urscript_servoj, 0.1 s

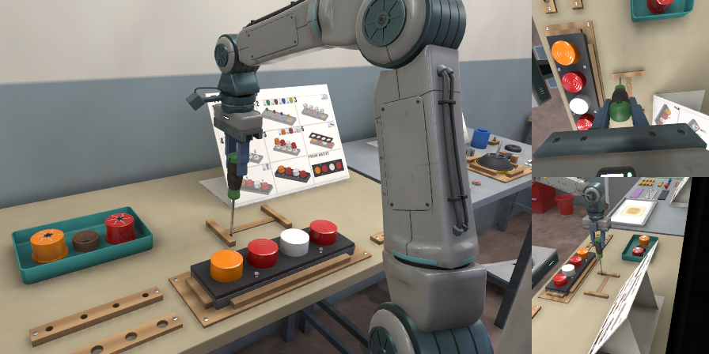R joints 21 17 24 93 -9 71 -86, 544 -25 1036, 1 -2 -100, 100 0 1, 32. Torso joints 430. Base. Camera -117 388 1351, 74 -55 -40, -57 -82 6
servoj([0.3674, 0.2935, 0.4103, 1.6250, -0.1490, 1.2426, -1.4936])
rq_move(181)
set_torso([0.430])
set_base([0.000, 0.000, 0.0000])

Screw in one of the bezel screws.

servoj([0.3671, 0.2963, 0.4162, 1.6287, -0.1276, 1.2362, -1.4941])
rq_move(203)
